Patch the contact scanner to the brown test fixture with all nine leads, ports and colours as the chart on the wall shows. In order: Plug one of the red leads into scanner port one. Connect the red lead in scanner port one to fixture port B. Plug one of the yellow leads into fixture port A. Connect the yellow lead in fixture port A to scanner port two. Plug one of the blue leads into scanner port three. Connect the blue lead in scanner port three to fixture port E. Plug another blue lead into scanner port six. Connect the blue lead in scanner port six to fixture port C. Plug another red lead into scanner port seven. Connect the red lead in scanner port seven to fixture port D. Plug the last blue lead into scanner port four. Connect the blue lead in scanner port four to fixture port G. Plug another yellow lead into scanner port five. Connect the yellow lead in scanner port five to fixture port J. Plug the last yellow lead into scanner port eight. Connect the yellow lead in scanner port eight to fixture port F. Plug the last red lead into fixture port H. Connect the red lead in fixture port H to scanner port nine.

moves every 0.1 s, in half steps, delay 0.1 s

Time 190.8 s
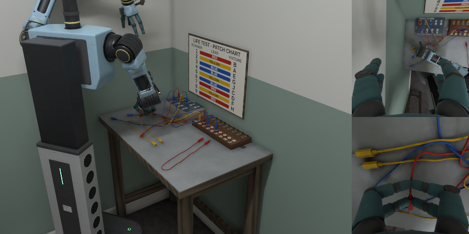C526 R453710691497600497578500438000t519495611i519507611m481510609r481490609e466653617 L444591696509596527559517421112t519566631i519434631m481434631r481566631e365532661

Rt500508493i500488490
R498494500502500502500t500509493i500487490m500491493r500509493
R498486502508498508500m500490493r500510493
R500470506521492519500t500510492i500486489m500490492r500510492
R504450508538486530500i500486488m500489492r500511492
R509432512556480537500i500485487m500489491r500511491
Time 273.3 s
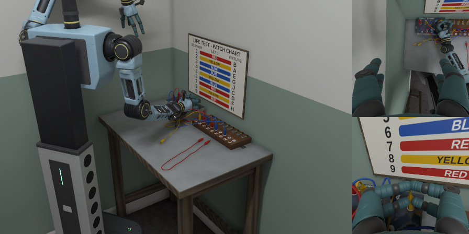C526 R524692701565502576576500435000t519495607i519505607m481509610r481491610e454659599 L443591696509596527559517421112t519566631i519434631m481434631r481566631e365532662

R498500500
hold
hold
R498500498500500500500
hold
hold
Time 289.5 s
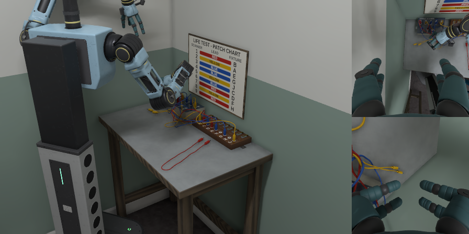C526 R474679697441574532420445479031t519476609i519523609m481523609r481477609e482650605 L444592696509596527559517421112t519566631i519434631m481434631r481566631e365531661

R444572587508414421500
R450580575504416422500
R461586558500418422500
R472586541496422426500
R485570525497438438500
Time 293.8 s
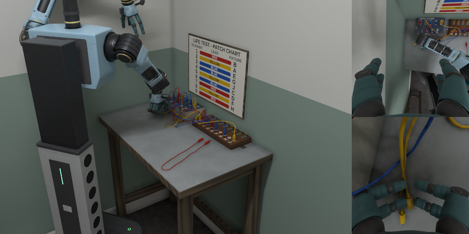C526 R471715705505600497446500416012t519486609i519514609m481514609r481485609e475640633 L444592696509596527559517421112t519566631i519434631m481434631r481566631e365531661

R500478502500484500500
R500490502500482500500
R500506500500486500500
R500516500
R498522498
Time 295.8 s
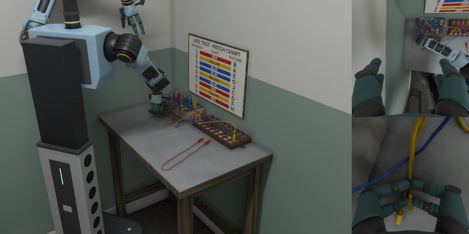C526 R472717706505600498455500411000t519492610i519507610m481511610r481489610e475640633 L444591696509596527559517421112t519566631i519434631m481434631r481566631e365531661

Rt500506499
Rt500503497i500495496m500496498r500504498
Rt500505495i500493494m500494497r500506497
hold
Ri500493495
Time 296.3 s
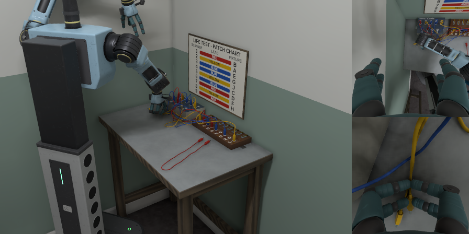C526 R472717706505600498455500411000t519494611i519506611m481510609r481490609e475640633 L444592696509596527559517421112t519566631i519434631m481434631r481566631e365531661

Ri500492495m500494497r500506497
Rt500506496i500492494m500494496r500506496
Ri500491494m500493496r500507496
R498496498t500507495i500490493m500493495r500507495
R498488498m500492495r500508495
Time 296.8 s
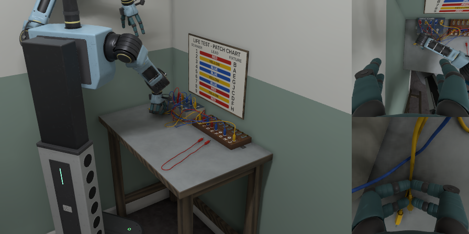C526 R472717706505600498455500411000t519494610i519506611m481509609r481490609e475640633 L444592696509596527559517421112t519566631i519434631m481434631r481566631e365531661

R498478498t500507494i500489492m500492494r500509494
R500462498i500489491m500491493
R500454498t500508494i500488491r500510493
R498460498t500508493i500488490m500490492r500510492
Rt500509493i500487490m500489492r500511492
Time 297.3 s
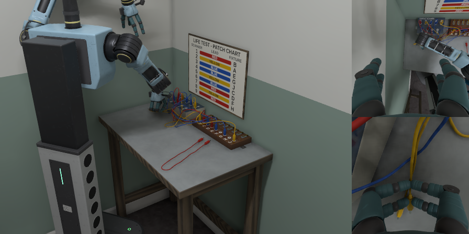C526 R472712706505600498455500411000t519494610i519506610m481509609r481490609e477640632 L444592696509596527559517421112t519566631i519434631m481434631r481566631e365531661

Ri500487489m500489491r500511491
Ri500486489m500488491r500512491
Rt500510492i500486488m500488490r500513490
Ri500485487m500487489
R496490496498496496500t500510491r500514489
R490476495495488490500i500484486m500486488
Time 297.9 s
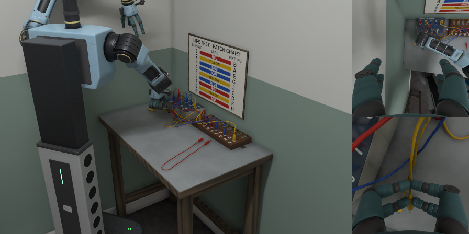C526 R472709705505600498455500411000t519494610i519506610m481509609r481490609e478640632 L444592696509596527559517421112t519566631i519434631m481434631r481566631e365531661

R481456489493478482500t500511491r500514488e496498504
R473436483491466472500t500511490i500483485m500485487r500515487
R469424480488454463500t500512490
R467418480486444453500t500512489i500482484m500484486r500516486
R471422483487438445500
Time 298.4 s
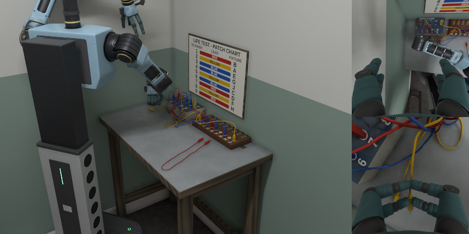C526 R469701703519598496471501404000t519494610i519506610m481509609r481490609e478639632 L444592696509596527559517421112t519566631i519434631m481434631r481566631e365531661

R479430489493436436500i500482483m500483485r500517485
R492442492498436430500t500513488i500481482m500483484
R506452494506436424500r500518484
R520456495514438421500i500481481
R534456494522442419500
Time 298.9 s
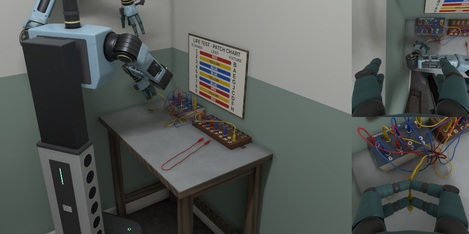C526 R466687702558581510515501401000t519494610i519505610m481509609r481491609e479636635 L444592696509596527559517421112t519566631i519434631m481434631r481566631e365531661

R548456494528448418500m500482483
R562456495532454422500
R576462496532460430500
R592468499531470440500
R604482505528480453500
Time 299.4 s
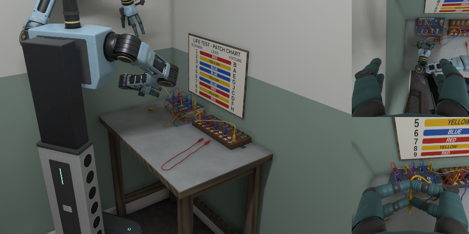C526 R477678702581536547550501413000t519494610i519505610m481509609r481491609e489632632 L444591696509596527559517421112t519566631i519434631m481434631r481566631e365531661

R611494510522488465500
R609510516517492475500i500481482
R599524519511494483500
R581538520507494488500
R557550515
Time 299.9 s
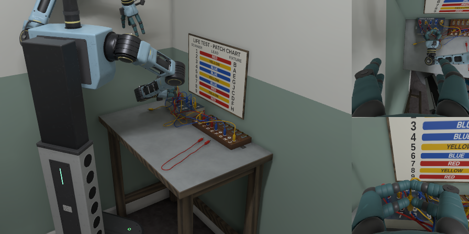C526 R499676705581507558558500419000t519494610i519505610m481509609r481491609e496629627 L444592696509596527559517421112t519566631i519434631m481434631r481566631e365531661

R533552510
R512546505
R500534500
R498518498500500502500
R496508498
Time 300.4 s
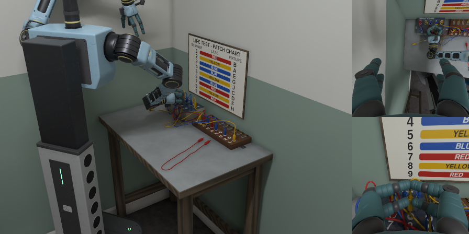C526 R506686707580503560560499420000t519495610i519505610m481509609r481491609e492632627 L444592696509596527559517421112t519566631i519434631m481434631r481566631e365531661

hold
hold
hold
R504496496
R512494495
R518494493
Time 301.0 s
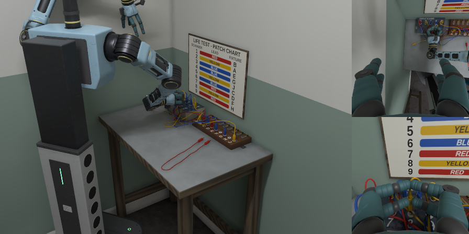C526 R506687707580504560560500420000t519495610i519505610m481509609r481491609e492633627 L444592696509596527559517421112t519566631i519434631m481434631r481566631e365531661

R520498493
R516506495
R508512498
R494510500
R484506503
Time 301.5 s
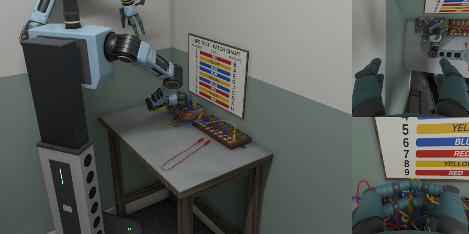C526 R510687706580504560560500420000t519495610i519505610m481509609r481491609e493632626 L444592696509596527559517421112t519566631i519434631m481434631r481566631e365531661

R478500505
R478500505
R482500503
hold
hold
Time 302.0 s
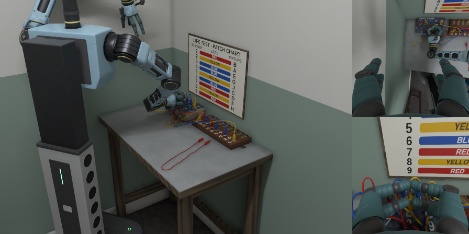C526 R507688707580504560560500420000t519495610i519505610m481509609r481491609e491633627 L444591696509596527559517421112t519566631i519434631m481434631r481566631e365531661

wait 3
R498496500
R498498500
R498504500
R498508498
R498512498
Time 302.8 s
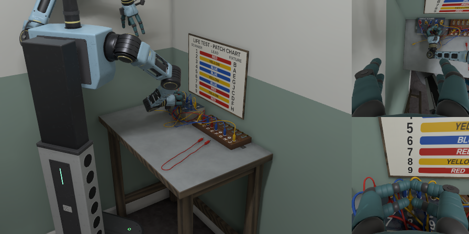C526 R507689708580504560560500420000t519495610i519505610m481509609r481491609e491633627 L444592696509596527559517421112t519566631i519434631m481434631r481566631e365531661

R496514498
R496516498
R496518498
R498516498
R498520498
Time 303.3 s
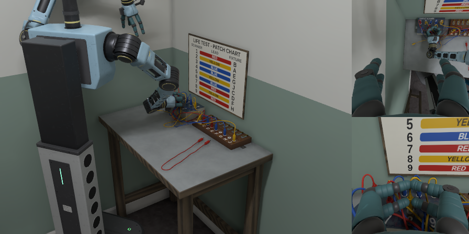C526 R507691707580503560560500420000t519495610i519505610m481509609r481491609e489635628 L444591696509596527559517421112t519566631i519434631m481434631r481566631e365531661

R498522498
R498522500
hold
R500500500500500500500
hold
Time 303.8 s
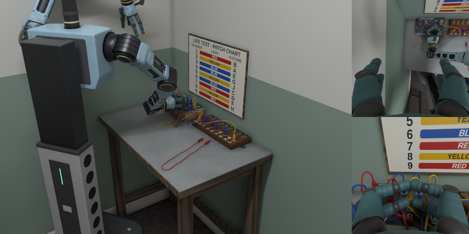C526 R507692707580503560560500420000t519495610i519505610m481509609r481491609e487636628 L443591696509596527559517421112t519566631i519434631m481434631r481566631e365531661

hold
hold
hold
hold
R492500494500498500500i500482482m500483484r500517484
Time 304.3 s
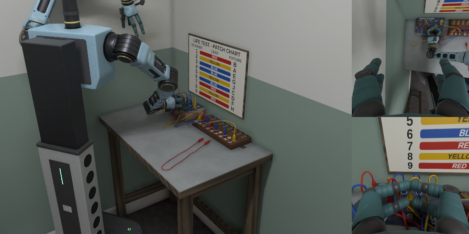C526 R507692707580503560560500420000t519495610i519505610m481509609r481491609e488636628 L444591696509596527559517421112t519566631i519434631m481434631r481566631e365531661

R483496489500498502500t500504493i500492490m500491491r500509491
R463488476498498504500t500491498i500508498m500505498r500495498
R438476461499498510500t500485500i500517500m500514500r500487500
R411452446501498522500t500485501i500519501m500515499r500485500
R399428445504500538500t500489501i500513501m500514501r500488501
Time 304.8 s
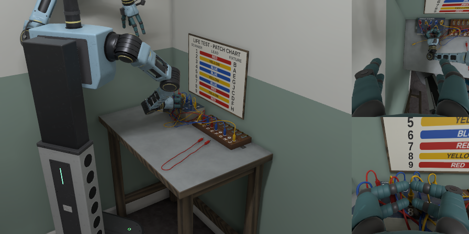C526 R503691705579506561561501421007t519488608i519510608m481512608r481487608e490635626 L444592696509596527559517421112t519566631i519434631m481434631r481566631e365531661

R402412459509502556500i500506500m500506500r500495500
R409404481512506572500m500501500r500499500
R420410510512508583500
R428422534513512591500
R433450555507518594500
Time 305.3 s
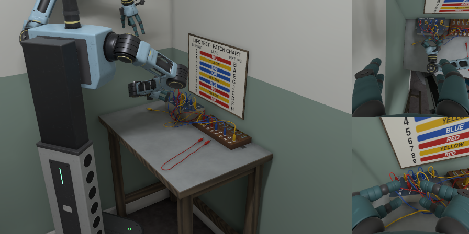C526 R484677698573533560554527420030t519477609i519523609m481524609r481477609e499629621 L444591696509596527559517421112t519566631i519434631m481434631r481566631e365531661

R435476569501524594500
R440510573493530592500
R446536571484534589500
R451560561476540583500
R458576550468544578500
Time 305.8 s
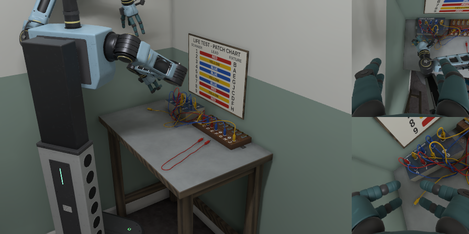C526 R472674711548573548513549414031t519477609i519523609m481524609r481477609e495630626 L444591696509596527559517421112t519566631i519434631m481434631r481566631e365531661

R464588536462546572500
R469596526459548568500
R473602513461550564500
R478600503467548556500
R484582495476540541500
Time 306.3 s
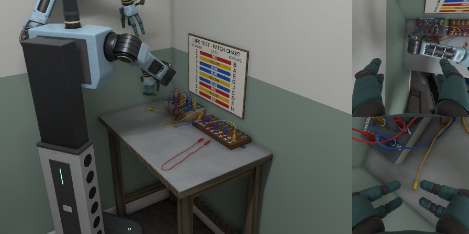C526 R464692718515598515465520409031t519477609i519523609m481524609r481477609e481632638 L444591696509596527559517421112t519566631i519434631m481434631r481566631e365531661

R490560491485526527500
R496534492493514512500
hold
hold
hold
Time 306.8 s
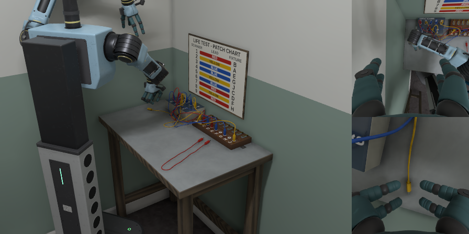C526 R462704717497600502446500416031t519477609i519523609m481524609r481477609e473632642 L444591696509596527559517421112t519566631i519434631m481434631r481566631e365531661

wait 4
R500498498
hold
hold
R502524498502502504500t500505500i500495500m500495500r500505500
R506548500504504506500
R506566500504504508500t500505500m500495500r500505500
R506562502504504508500t500505500i500495500m500495500r500505500
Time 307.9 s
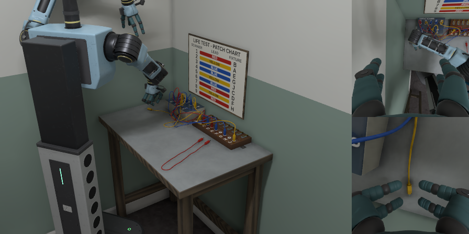C526 R463708718496600503445500416024t519480609i519520609m481521609r481480609e472633642 L444591696509596527559517421112t519566631i519434631m481434631r481566631e365531661

R504548500t500505500i500495500m500495500r500505500
R500532500t500505500i500495500m500495500r500505500
R498516498t500505500i500495500m500495500r500505500
Rt500505500i500495500m500495500r500505500
Rt500505500i500495500m500495500r500505500
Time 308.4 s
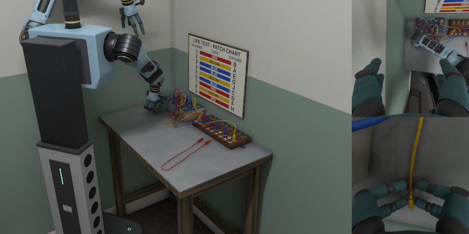C526 R463717718492600505444499417011t519487609i519514609m481514609r481486609e466632645 L444592696509596527559517421112t519566631i519434631m481434631r481566631e365531661

Rt500505500i500495500m500495500r500505500
Rt500505500i500495500m500500501r500500501
Rt500505500i500495500m500501500r500499500
R498500496i500495500
Rt500503497i500495496m500494497r500506497
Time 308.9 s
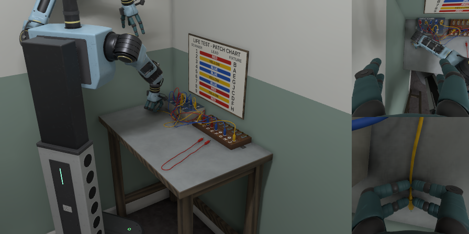C526 R463718718492600505444500417000t519493610i519509610m481511610r481489610e466632645 L444591696509596527559517421112t519566631i519434631m481434631r481566631e365531661

hold
Rt500504496m500494497r500506497
Ri500495496m500494497r500506497
R498498498i500494496m500494496r500506496
R498490498t500505497i500493496m500493496r500507496
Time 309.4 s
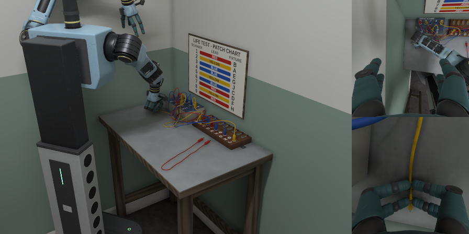C526 R463718718492600505444500417000t519493610i519509609m481510609r481491609e466632645 L444592696509596527559517421112t519566631i519434631m481434631r481566631e365531661

R498478498t500505496i500493495r500508495
R500462496i500492495m500492495
R500452494t500506496i500492494m500491494r500509494
R500460494t500506495i500491493r500509493
Rt500507495m500490493r500510493
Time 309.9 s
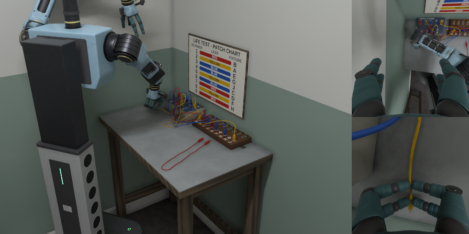C526 R463713718492600505444500417000t519493609i519508609m481510609r481491610e470633643 L444592696509596527559517421112t519566631i519434631m481434631r481566631e365531661

Ri500490493
Rt500507495m500489492r500511492
Rt500507494i500489492m500488491r500512491
Rt500508494
Ri500488491m500487490r500513490
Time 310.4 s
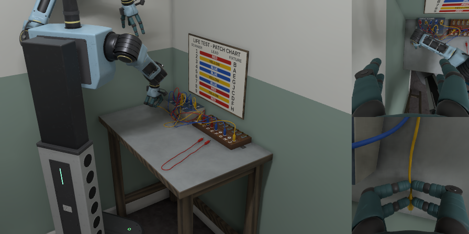C526 R463710718492600505444500417000t519494609i519508609m481510609r481491609e472633642 L444592696509596527559517421112t519566631i519434631m481434631r481566631e365531661

R496496498t500508493i500488490
R490496497500498500500t500508494m500486489r500514489
R478496497500494500500t500508493i500488490r500514488
R464498494500490500500m500485488r500515488
R450498493500484500500i500487489m500485487r500515487
R437496489500480500500t500509493m500484487r500516487
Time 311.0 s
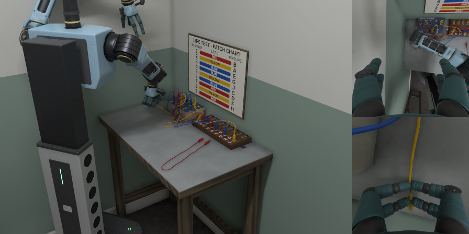C526 R460710718492600505447500415000t519495608i519507608m481510609r481491609e471634642 L444592696509596527559517421112t519566631i519434631m481434631r481566631e365531661

R429496484500476500500i500486488m500484486r500516486
R421496476500472500500t500509492m500483485
R418496466500468500500r500517485
R418496458500468500500t500510491i500485487m500482484r500517484
R421496448500466500500r500518484
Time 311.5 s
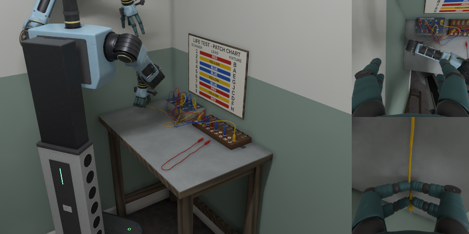C526 R445710714492600503463500407000t519495608i519506608m481510609r481491609e469636640 L444592696509596527559517421112t519566631i519434631m481434631r481566631e365531661

R427496442500468500500i500485486m500482483r500518483
R437498437498468500500
R445498437498470502500t500510491
R453498440498472502500
R461498446500476502500
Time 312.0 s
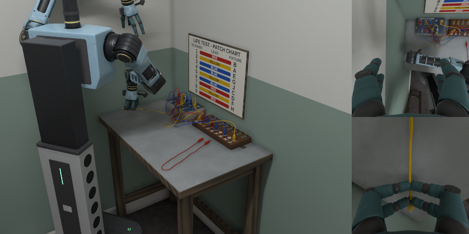C526 R432709702491600502484500401000t519495607i519505607m481509609r481491609e470641634 L444591696509596527559517421112t519566631i519434631m481434631r481566631e365531661

R470496455500482500500
R478498465498486500500
R485498477
hold
hold
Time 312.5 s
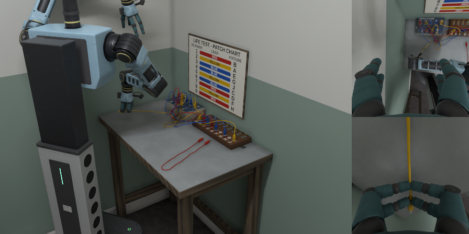C526 R427709695491600500495500400000t519495607i519505607m481509609r481491609e472643630 L444591696509596527559517421112t519566631i519434631m481434631r481566631e365531661

hold
hold
hold
R501498486502494498500
R502498470502488494500
R507496444501478490500
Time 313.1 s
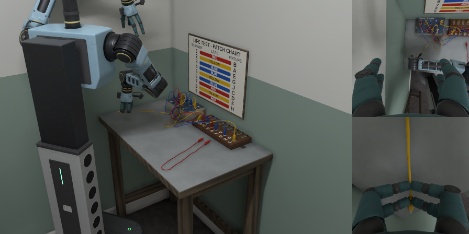C526 R427709693491600500497500400000t519495607i519505607m481509609r481491609e472644630 L444592696509596527559517421112t519566631i519434631m481434631r481566631e365531661

R510494419501470486500
R519492397501462480500
R526490379503456476500
R543488366504452470500
R561484361508452466500
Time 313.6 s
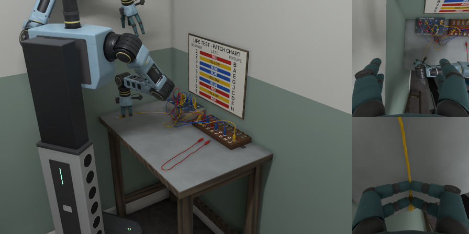C526 R431707676503600502520501402000t519495607i519505607m481509609r481491609e481644622 L444592696509596527559517421112t519566631i519434631m481434631r481566631e365531661

R581478362512452459500
R597474365516454457500
R612468372520456453500
R624464382524460451500
R631460391529464448500
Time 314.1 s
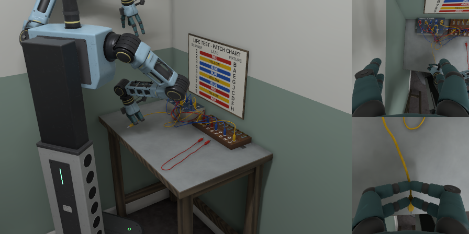C526 R450703650528594518551502414000t519495607i519505607m481509609r481491609e498638606 L444592696509596527559517421112t519566631i519434631m481434631r481566631e365531661

R637456399533468448500
R642454409537474448500
R646454416541480446500m500482483
R648456424545486446500
R651460432547490446500
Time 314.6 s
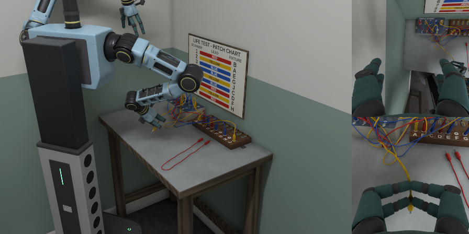C526 R479694632551572547567501426000t519495607i519505607m481509609r481491609e512619583 L444592696509596527559517421112t519566631i519434631m481434631r481566631e365531661

R651466442545496448500
R648474454544502450500
R643484471540508454500
R637492483538514456500
R632500497532518460500
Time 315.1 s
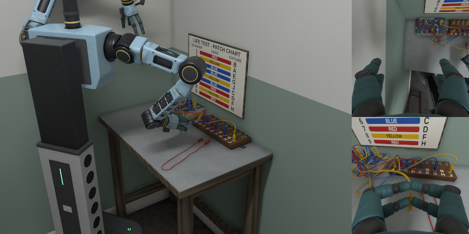C526 R509688623569535563567500426000t519495607i519505607m481509609r481491609e513607572 L444591696509596527559517421112t519566631i519434631m481434631r481566631e365531662

R625506510528520465500
R615510520523518471500
R608512529517518477500
R598514535511514483500
R588514538507512490500e498524530
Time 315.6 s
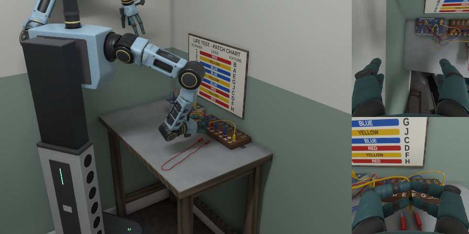C526 R534689626581508558559500419000t519495607i519506607m481509609r481491609e512614576 L444592696509596527559517421112t519566631i519434631m481434631r481566631e365531661

R578512540506508494500e500518530
R568510539
R558508537
R548506534
R537506526
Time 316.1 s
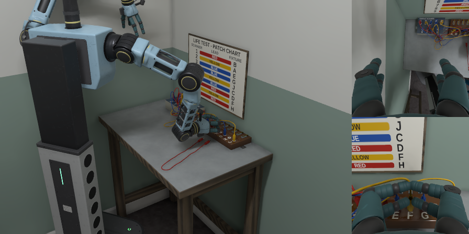C526 R549692634583502555555500417000t519495607i519506607m481509609r481491609e512618582 L444592696509596527559517421112t519566631i519434631m481434631r481566631e365531661

R527504519
hold
R506498506
hold
hold
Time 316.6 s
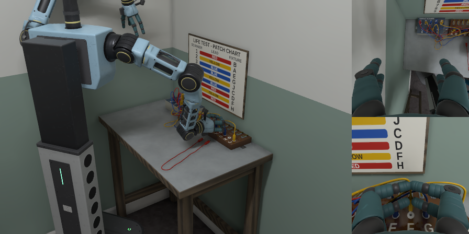C526 R554693637584503555555500416000t519495607i519506607m481509609r481491609e512619584 L444592696509596527559517421112t519566631i519434631m481434631r481566631e365531661

R498498498
hold
hold
hold
R496498498
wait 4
R498500498
R498502498
R498506498
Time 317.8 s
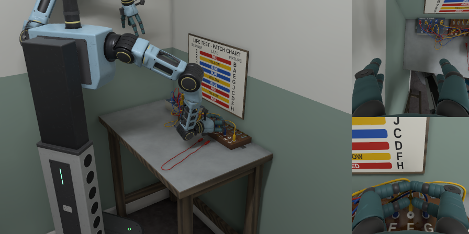C526 R554693637584503555555500416000t519495607i519506607m481509609r481491609e512619583 L444592696509596527559517421112t519566631i519434631m481434631r481566631e365531661

R498510500
R498512500
R498514500
R498514498
R496516498
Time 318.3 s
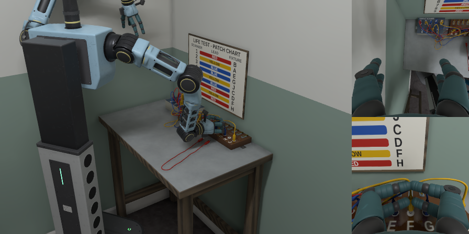C526 R554695637584502555555500416000t519495607i519506607m481509609r481491609e511620584 L444591696509596527559517421112t519566631i519434631m481434631r481566631e365531661

R496518498
R498516498
R498518498
R498520498
R498522500
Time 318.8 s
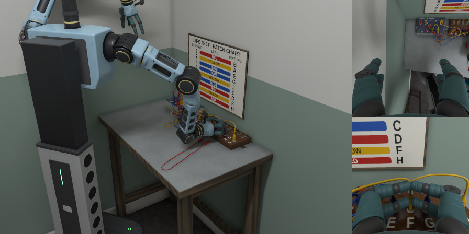C526 R553698637584502555555500416000t519495607i519505607m481509609r481491609e510623586 L443591696509596527559517421112t519566631i519434631m481434631r481566631e365531661

R498518500
R500500500
hold
hold
hold
